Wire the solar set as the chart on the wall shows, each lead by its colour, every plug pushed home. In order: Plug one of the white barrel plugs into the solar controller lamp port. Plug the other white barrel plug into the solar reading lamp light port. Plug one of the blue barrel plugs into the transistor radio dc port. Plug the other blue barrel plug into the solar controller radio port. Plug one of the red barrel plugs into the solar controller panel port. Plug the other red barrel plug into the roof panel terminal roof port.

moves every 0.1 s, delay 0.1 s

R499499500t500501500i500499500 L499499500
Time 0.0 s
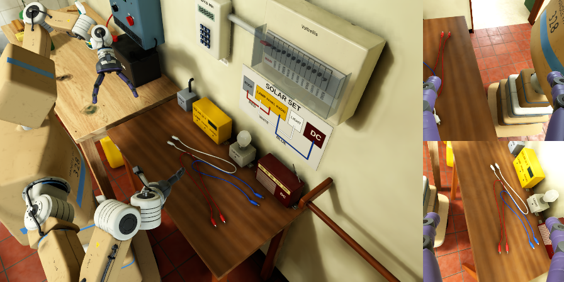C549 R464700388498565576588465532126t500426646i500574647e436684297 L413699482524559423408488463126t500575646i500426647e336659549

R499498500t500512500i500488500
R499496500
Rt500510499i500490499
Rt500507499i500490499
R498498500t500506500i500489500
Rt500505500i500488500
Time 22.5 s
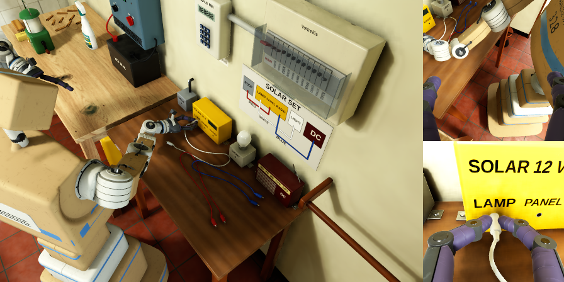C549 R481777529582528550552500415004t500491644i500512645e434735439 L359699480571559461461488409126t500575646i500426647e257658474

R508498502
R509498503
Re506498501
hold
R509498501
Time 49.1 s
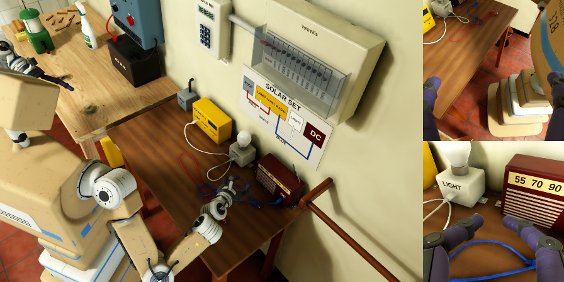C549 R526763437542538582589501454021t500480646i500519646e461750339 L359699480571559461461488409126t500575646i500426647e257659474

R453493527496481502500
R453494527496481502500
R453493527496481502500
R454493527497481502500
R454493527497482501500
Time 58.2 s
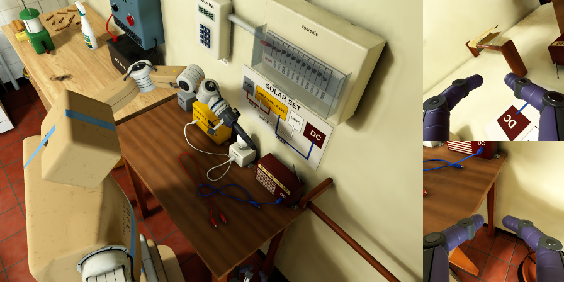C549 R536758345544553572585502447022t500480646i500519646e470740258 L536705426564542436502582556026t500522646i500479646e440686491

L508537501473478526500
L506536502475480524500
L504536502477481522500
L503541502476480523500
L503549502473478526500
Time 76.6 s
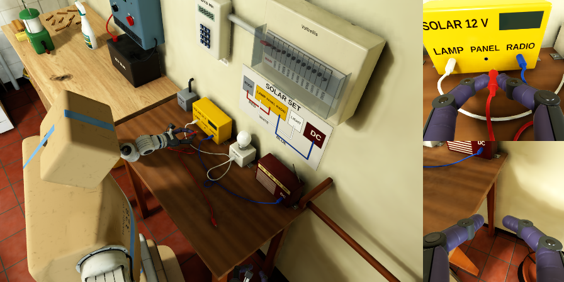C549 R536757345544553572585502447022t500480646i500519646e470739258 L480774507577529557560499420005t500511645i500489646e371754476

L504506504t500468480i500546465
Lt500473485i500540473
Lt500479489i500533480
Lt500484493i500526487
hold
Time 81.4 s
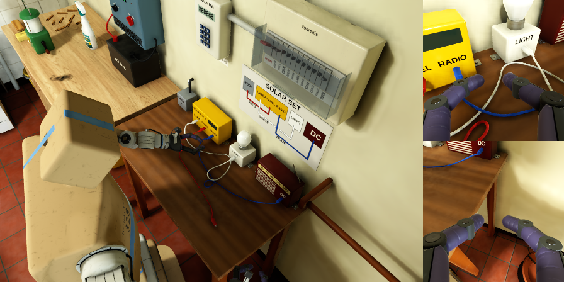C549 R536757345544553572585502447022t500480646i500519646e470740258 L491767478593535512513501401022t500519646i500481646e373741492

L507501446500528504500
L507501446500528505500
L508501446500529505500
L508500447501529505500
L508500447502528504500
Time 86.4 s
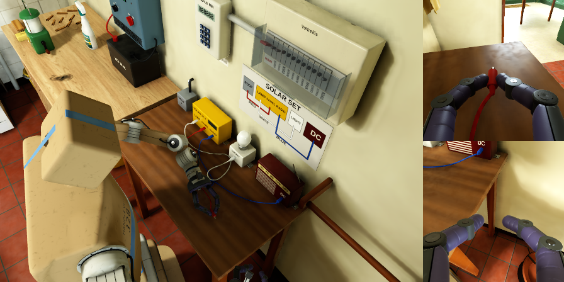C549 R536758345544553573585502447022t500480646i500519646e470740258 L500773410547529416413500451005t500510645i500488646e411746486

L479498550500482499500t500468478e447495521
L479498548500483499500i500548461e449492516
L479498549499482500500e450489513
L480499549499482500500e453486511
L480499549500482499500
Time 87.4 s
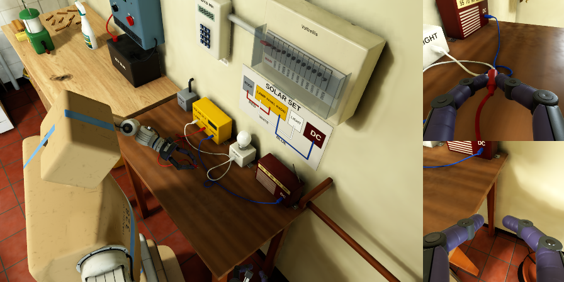C549 R536757345544553573585502447022t500480646i500519646e470740258 L480772464588529462461499408005t500509645i500488646e365728498

L481499548500481499500
L481499548500481500500
L481499549500481500500e489480503
L481500549500481500500
L481500548501482500500
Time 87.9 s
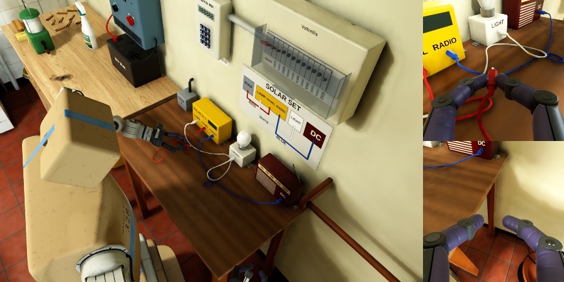C549 R536757345544553572585502447022t500480646i500519646e470740258 L470771492596529493493499400005t500509645i500488646e357717500

L481500548501482500500
L480499549500481500500
L480499549500481500500
L481499549500481500500
L481499550500480500500
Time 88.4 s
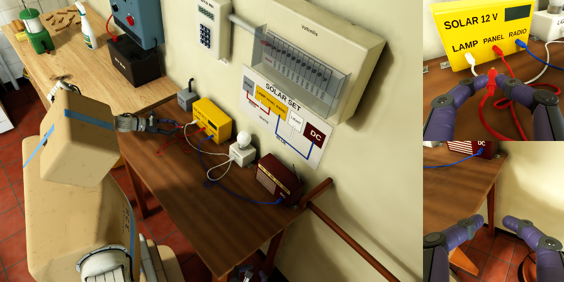C549 R536757345544553572585502447022t500480646i500519647e470740258 L460771518593529524525499403005t500509645i500488646e354712500

L480499550501481500500e498503498
L481499549501481500500e500504499
L483500547500482500500
L490504539500486500500
L498509530500490500500
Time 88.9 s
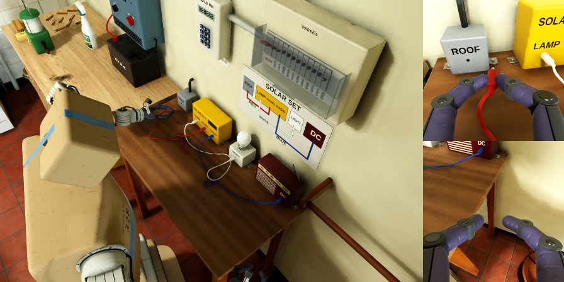C549 R536757345544553572585502447022t500480646i500519646e470740258 L451772545580529553555499417005t500509645i500488646e354716498

L504511518
L506509508500498501500
L503505502
L501500500
hold
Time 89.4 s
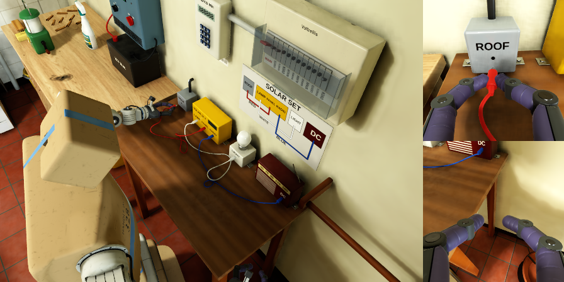C549 R536757345544553572585502447022t500480646i500519646e470740258 L452777553576529558561500421005t500509645i500488646e356723496

L499498499
L500499499
L503499502500498500500
L507499504500495500500t500468479i500548460
L510498505500495500500
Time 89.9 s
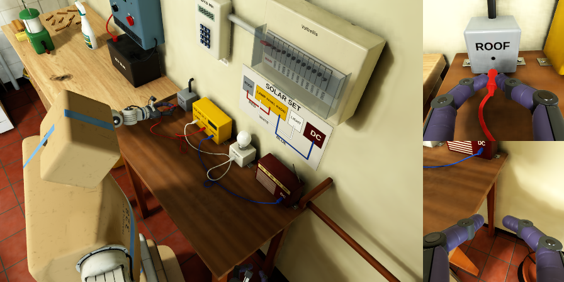C549 R535757345544553572585502447022t500480646i500519646e470740258 L454777554574530560563500423005t500509645i500488646e358725496

L510498505500497501500
L508499504
L506498504
L506498505
L506498504
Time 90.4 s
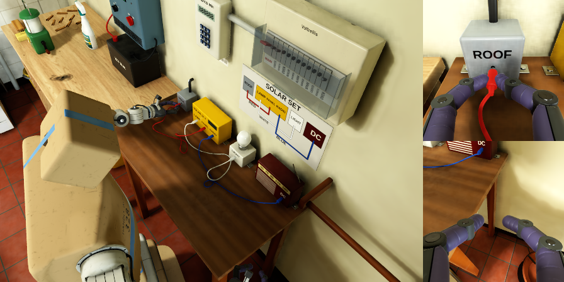C549 R535757345544553572585502447022t500480646i500519647e470740258 L459777557572530562565500424005t500509645i500488646e361729496

L506497504
L506497505
L508497506
L508498506
L507497505500500499500t500467478i500548463
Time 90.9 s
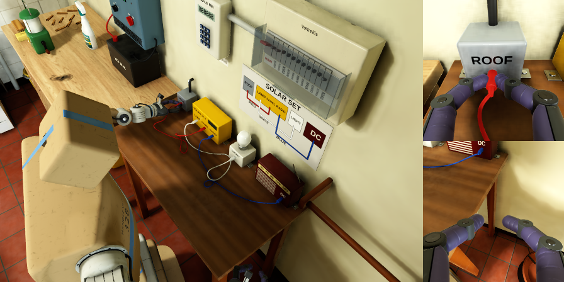C549 R535757345545553573585502447022t500480646i500519647e470740258 L460777558572531562566500424005t500509645i500487646e363730496

hold
hold
L502498502t500482491i500529486
L498498499t500501500i500501500e498496501
L498498498t500502500i500499500
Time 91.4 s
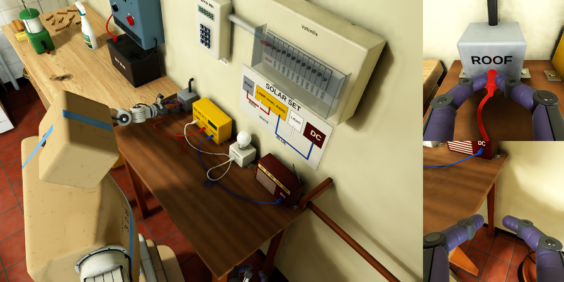C549 R535757345545553572585502447022t500480646i500519647e470740258 L460777558572531562566500425007t500510645i500486647e363730496

Lt500504500i500497500
Lt500507500i500495499
Lt500508501i500495500
Li500496500
Li500499500
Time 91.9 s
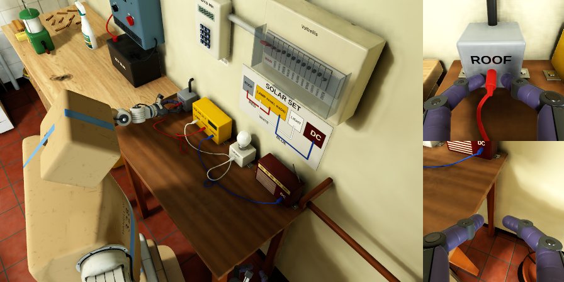C549 R536757345544553572585502447022t500480646i500519647e470740258 L460777557572530562565500424023t500519646i500480647e363729496

hold
L499498498t500501500
hold
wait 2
L497494498t500513500i500488500
L494487496i500487500e493493501
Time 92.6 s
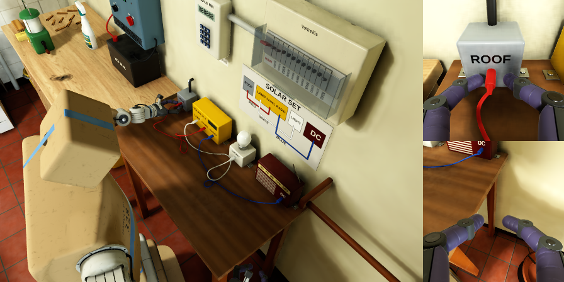C549 R536757345544553572585502447022t500480646i500519647e470740258 L460777557572530562565500424025t500521646i500480646e362728497

L490479492e485488499
L486473489t500504500e479486496
L481470484e474487491
L477469481e469492483
L475469480e467502473
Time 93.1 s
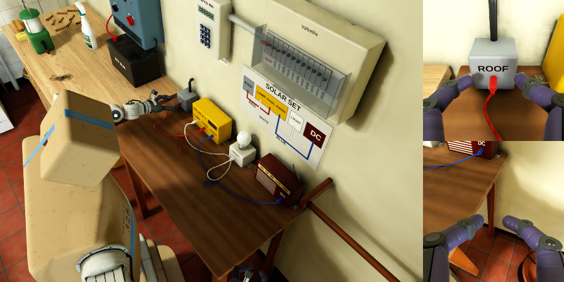C549 R535757345544553572585502447022t500480646i500519647e470740258 L453764551572531562565500424050t500533646i500467647e349722492

L474471481e469509467
L479478486e478511471
L485484490e486510478
L493492495e494506489
hold
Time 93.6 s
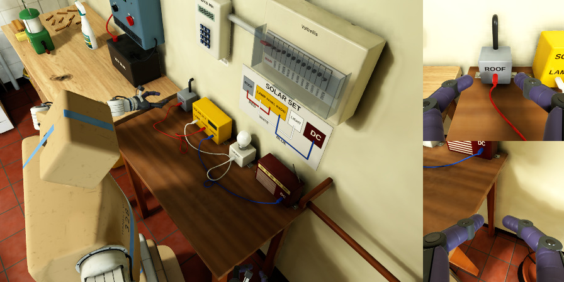C549 R536757345544553572585502447022t500480646i500519646e470740258 L442753544572530562566500425050t500534646i500467647e338726480

hold
hold
L499498499
hold
hold
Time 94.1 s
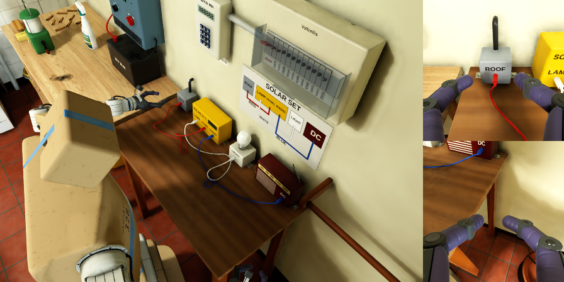C549 R536757345544553572585502447022t500480646i500519647e470740258 L442753543572530562566500424050t500534646i500467647e338726479

hold
hold
hold
hold
hold
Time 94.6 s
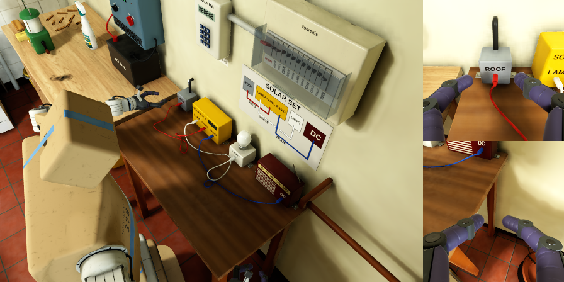C549 R536757345544553572585502447022t500480646i500519646e470740258 L442753543572530562566500424050t500534646i500467647e338726479

done
